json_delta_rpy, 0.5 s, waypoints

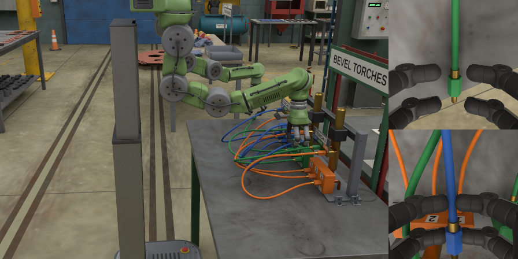R 530 -272 150, 4 -10 -99, 3 100 -10, 3, tips 18 -10 130, 18 9 129, -18 13 128, -18 -13 129. L 564 438 34, 2 4 -100, -85 52 0, 22, tips 19 19 130, 18 -19 130, -18 -19 130, -18 19 131. Base. Camera -38 -1585 738, 12 93 -36, 99 -13 1

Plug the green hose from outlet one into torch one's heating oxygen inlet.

{"right": {"position": {"x": 17.1, "y": -1.5, "z": 2.7}, "rotation": {"roll": -3.9, "pitch": -0.1, "yaw": 0.0}, "grip": 0.00, "thumb": {"thumb_x": 0.1, "thumb_y": 15.2, "thumb_z": -9.8}, "index": {"index_x": 0.0, "index_y": -22.7, "index_z": -16.3}, "middle": {"middle_x": 0.0, "middle_y": -21.6, "middle_z": -13.8}, "ring": {"ring_x": 0.0, "ring_y": 22.6, "ring_z": -14.8}}, "left": {"position": {"x": -4.2, "y": -2.4, "z": -36.4}, "rotation": {"roll": 0.0, "pitch": -0.4, "yaw": 0.0}, "thumb": {"thumb_x": 0.0, "thumb_y": 0.8, "thumb_z": -0.1}, "index": {"index_x": 0.0, "index_y": -0.3, "index_z": 0.0}, "middle": {"middle_x": 0.0, "middle_y": -0.2, "middle_z": 0.0}, "ring": {"ring_x": 0.0, "ring_y": 0.5, "ring_z": 0.5}}, "base": {"forward": 0.1, "left": 0.0, "turn_left": 0.0}}
